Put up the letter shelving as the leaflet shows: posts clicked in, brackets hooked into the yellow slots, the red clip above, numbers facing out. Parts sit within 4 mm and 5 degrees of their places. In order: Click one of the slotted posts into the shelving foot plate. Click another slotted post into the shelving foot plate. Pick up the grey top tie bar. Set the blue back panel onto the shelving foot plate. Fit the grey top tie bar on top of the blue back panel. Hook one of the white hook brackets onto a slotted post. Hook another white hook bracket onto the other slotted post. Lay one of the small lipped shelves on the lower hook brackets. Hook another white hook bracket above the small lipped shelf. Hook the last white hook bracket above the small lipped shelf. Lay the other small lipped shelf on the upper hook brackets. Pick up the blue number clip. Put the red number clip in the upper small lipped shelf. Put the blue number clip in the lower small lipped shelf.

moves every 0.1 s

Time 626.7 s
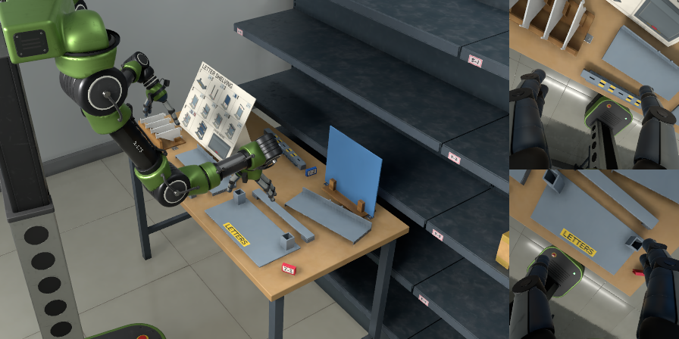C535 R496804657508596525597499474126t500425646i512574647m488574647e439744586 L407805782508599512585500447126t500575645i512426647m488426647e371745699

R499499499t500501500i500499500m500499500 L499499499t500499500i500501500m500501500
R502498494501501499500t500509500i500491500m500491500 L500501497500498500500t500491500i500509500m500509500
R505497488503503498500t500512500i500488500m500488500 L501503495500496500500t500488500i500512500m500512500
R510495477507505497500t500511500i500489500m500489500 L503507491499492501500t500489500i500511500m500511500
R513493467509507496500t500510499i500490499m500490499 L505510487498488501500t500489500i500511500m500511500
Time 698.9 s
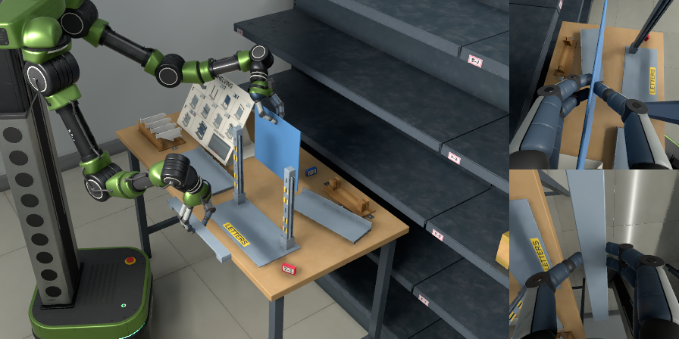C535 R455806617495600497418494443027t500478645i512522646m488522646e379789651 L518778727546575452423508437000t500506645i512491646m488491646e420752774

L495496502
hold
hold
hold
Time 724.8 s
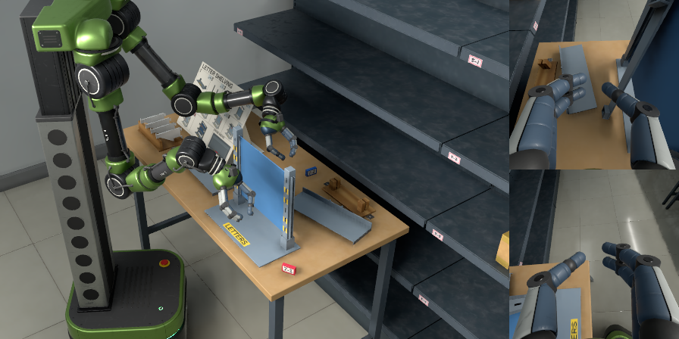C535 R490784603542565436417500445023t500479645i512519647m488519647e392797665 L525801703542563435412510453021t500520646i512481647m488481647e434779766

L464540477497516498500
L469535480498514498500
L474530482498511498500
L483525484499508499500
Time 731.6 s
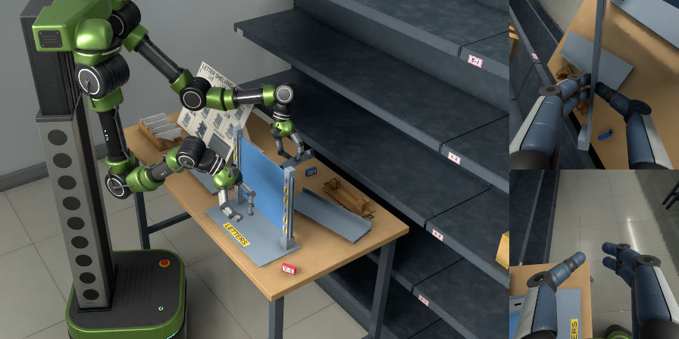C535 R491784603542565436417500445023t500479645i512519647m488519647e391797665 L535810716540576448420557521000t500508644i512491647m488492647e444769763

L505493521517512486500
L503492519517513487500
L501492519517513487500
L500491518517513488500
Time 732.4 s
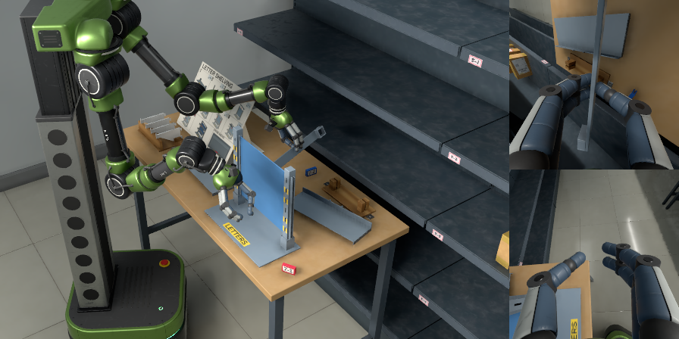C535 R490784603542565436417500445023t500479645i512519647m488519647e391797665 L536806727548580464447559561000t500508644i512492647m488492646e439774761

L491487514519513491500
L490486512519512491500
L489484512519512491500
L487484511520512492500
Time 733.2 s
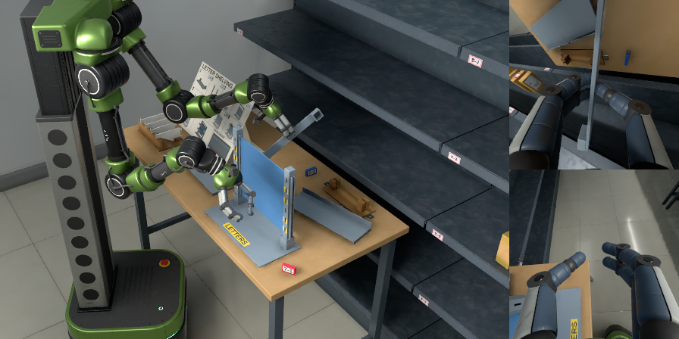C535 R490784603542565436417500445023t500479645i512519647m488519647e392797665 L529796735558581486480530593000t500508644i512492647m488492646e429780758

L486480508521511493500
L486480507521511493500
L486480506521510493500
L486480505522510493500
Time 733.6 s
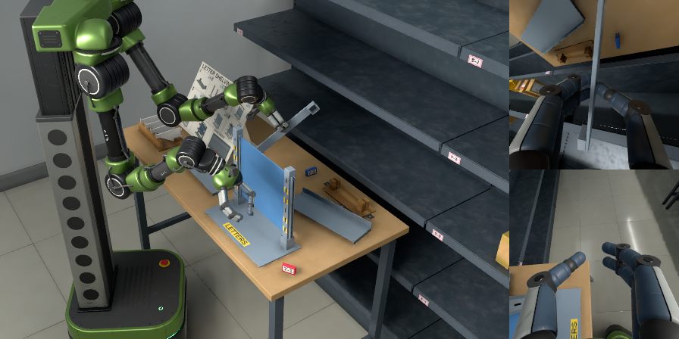C535 R490784603542565436417500445023t500479645i512519647m488519647e392797665 L525789738563578498493508599000t500508644i512492647m488492646e423783756

L487480505522510494500
L487479504522510494500t500478489m500524486
L488479504522509494500
L488478503522509494500
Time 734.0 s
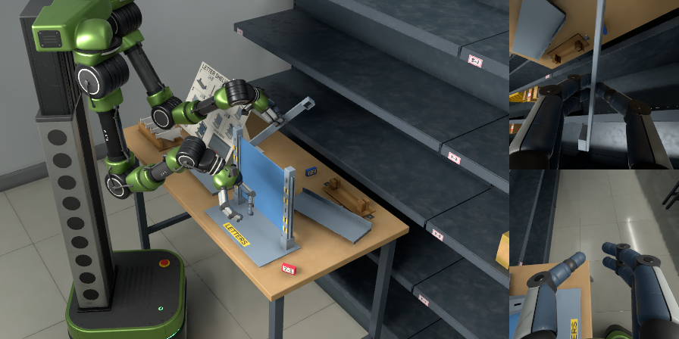C535 R490784603542565436417500445023t500479645i512519647m488519647e392797665 L522783739568572509504484599000t500508644i512492647m488492646e418786756

L488478502523509494500
L489478502523509495500
L489478501523509495500
L489478501523508495500
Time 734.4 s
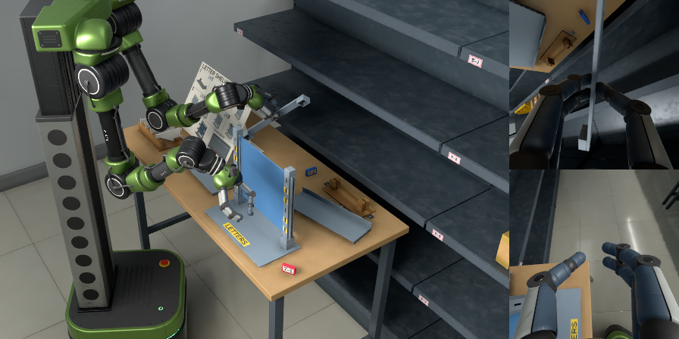C535 R490784603542565436417500445023t500479645i512519647m488519647e392797665 L519776740574565519512459591000t500508644i512492647m488492646e413788756

L489477500523508495500
L489477500523508495500
L490476500523508495500
L490476500522508495500t500479489i500527484
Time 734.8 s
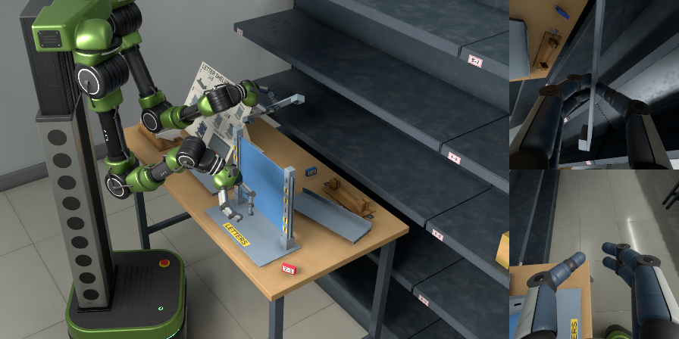C535 R490784603542565436417500445023t500479645i512519647m488519647e392797665 L516768740579554528517437576000t500508644i512492647m488492646e408790756

L491476500523508495500
L491476499523508495500
L491476499523508495500
L491475499523508495500
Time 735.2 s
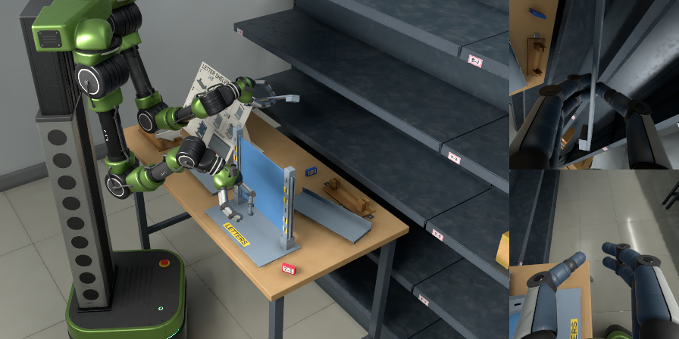C535 R490784603542565436417500445023t500479645i512519647m488519647e392797665 L514761739584542533519419556000t500508644i512492647m488492646e404792758

L491475500523507495500
L491475500523507495500
L490476500523507495500
L490477499522507496500
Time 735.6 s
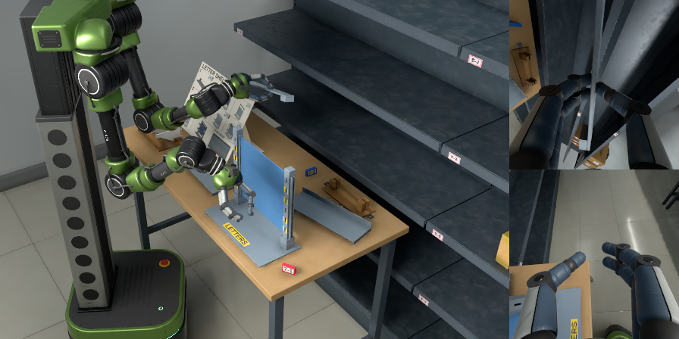C535 R490784603542565436417500445023t500479645i512519647m488519647e392797665 L511753739589529535518407532000t500508644i512492647m488492646e400794761

L491479499521506496500
L492481499519506496500
L493483499516505497500
L493487499513504497500
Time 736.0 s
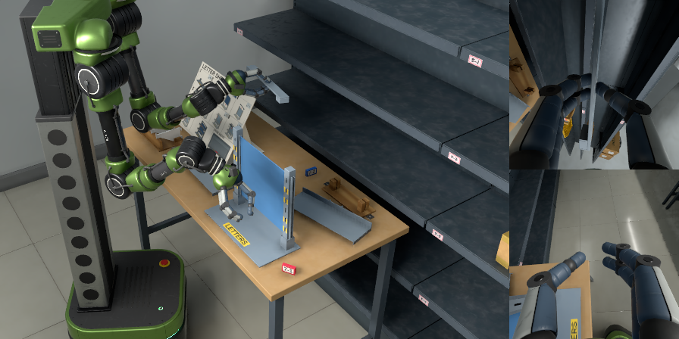C535 R490784603542565436417500445023t500479645i512519647m488519647e392797665 L509747738592520534516402513000t500508644i512492647m488492646e396795764

L494489499510502498500
L495493500507501498500
hold
hold
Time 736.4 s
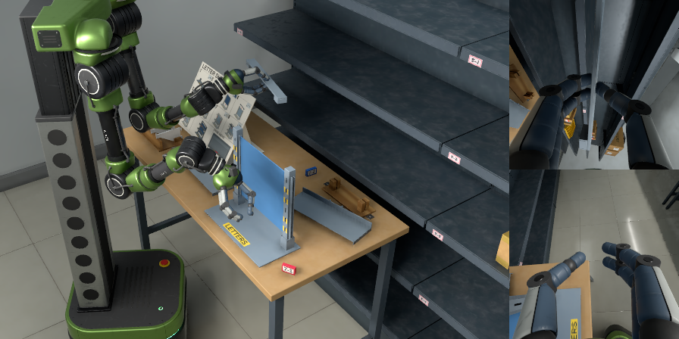C535 R490784603542565436417500445023t500479645i512519647m488519647e392797665 L508745738593515534514401504000t500508644i512492647m488492646e395795766

hold
L499499501
B499496502
Lt500479490i500527483 B497488504
B494479507
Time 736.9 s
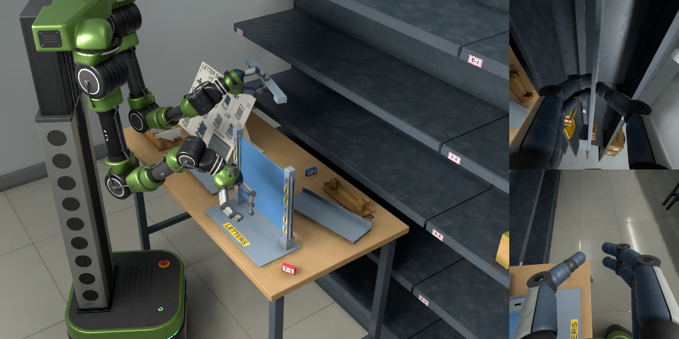C535 R491783603542564436417499444023t500479645i512519647m488519647e392797663 L508745738593514535514401504000t500508644i512492647m488492646e394795764

B492471510
B490463513
B488456516
B486449518
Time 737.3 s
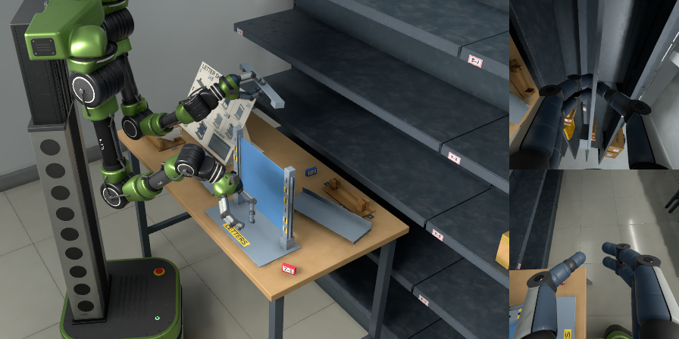C535 R492784592545564438419499441023t500479645i512519647m488519647e391797649 L504745727591514538514401504000t500509645i512492646m488492646e389795750

B485444520
B484440522
B483436523
B483433524
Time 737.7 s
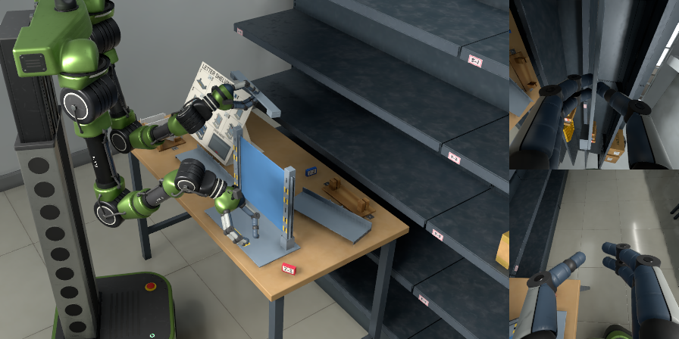C535 R495784575549564441423499436023t500479645i512519647m488519647e390797625 L498745711589514544513401505000t500509645i512492646m488492646e383795726

B483432524
B482433524
B482434524
B483436523
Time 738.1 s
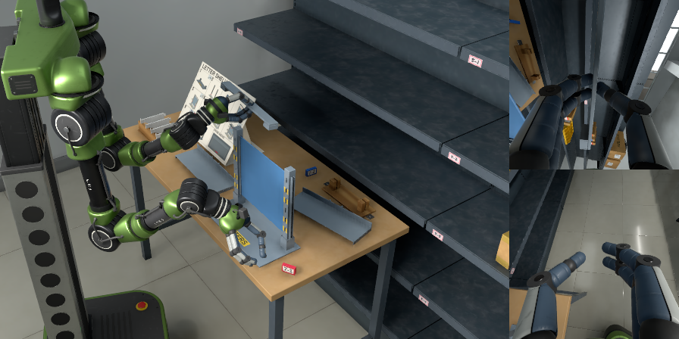C535 R500784555553565445428500431023t500479645i512519647m488519647e392797598 L494745691585514550513401506000t500509645i512492646m488492646e377795698

B484439522
B485444520
B487450518
B488456516
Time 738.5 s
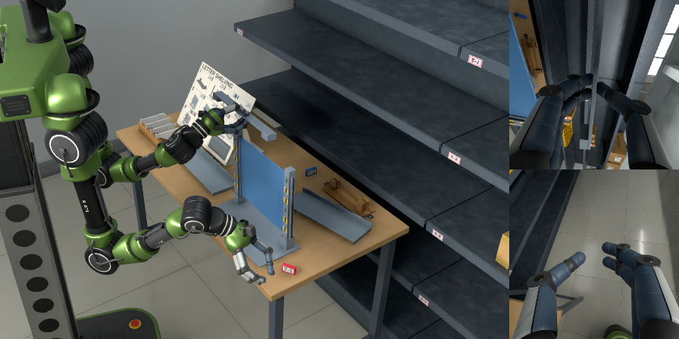C535 R505784539556565448432500427023t500479645i512519647m488519647e395797576 L491744674582514555513401507000t500509645i512492646m488492646e374795675

B490463513
B492470511
B494478508
B496487505
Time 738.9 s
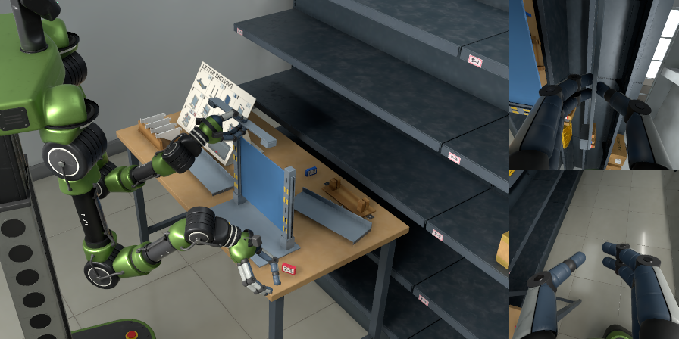C535 R509784530558565450435500424023t500479645i512519647m488519647e397797564 L490745665580514558512401507000t500509645i512492646m488492646e373795662

hold
hold
L504505504501500499500 B500500500
L511511504502500498500
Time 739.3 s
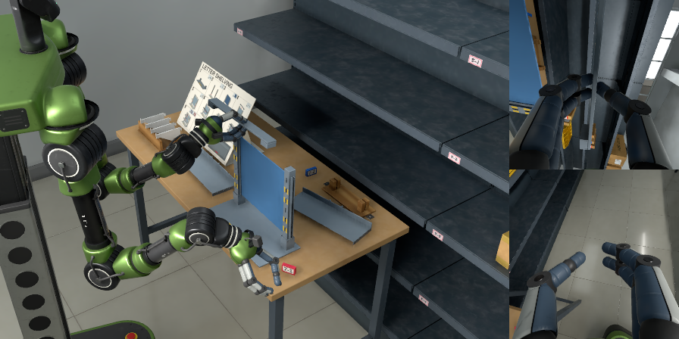C535 R509783530558564450435499424023t500479645i512519647m488519647e397797563 L490745665580514558512401507000t500509645i512492646m488492646e373795661

L521520505503501496500
L529527508504501495500
L533533511504501494500
L534535513505501494500
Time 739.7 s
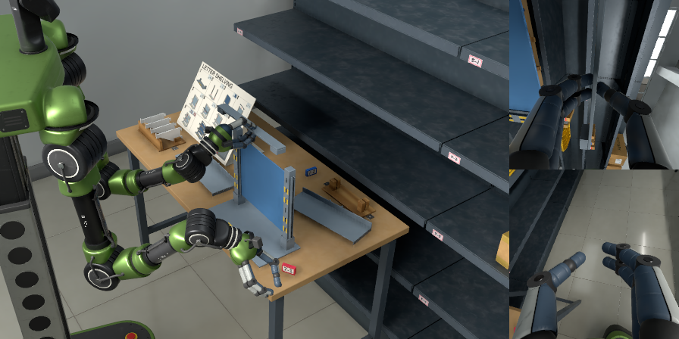C535 R509784529558565450435500424023t500479645i512519647m488519647e397797562 L497751666581509558508400504000t500509645i512492646m488492646e375795661

L527534511
L518532508
L509528505501501499500
L504521503
